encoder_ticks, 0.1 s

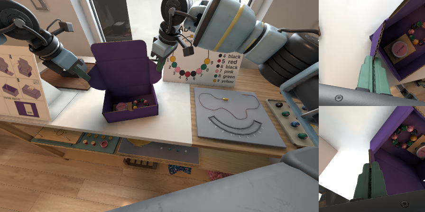R joints 125 27 -78 81 -93 89 8, 623 -112 1004, 23 17 -96, -72 69 -5, 2. L joints 137 38 -97 88 -81 73 3, 622 175 1004, 28 -23 -93, -72 -69 -5, 2. Torso joints 362. Base. Head -13 49. Camera 205 -17 1259, 64 -14 -76, -22 -98 0
3471,2351,1161,2972,987,3058,2142,2,3609,2482,942,3045,1128,2879,2077,2,362,0,0,2048,1904,2608

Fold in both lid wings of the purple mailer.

3474,2354,1147,3042,938,3053,2358,0,3631,2482,917,3121,1058,2864,2313,0,362,0,0,2048,1904,2608
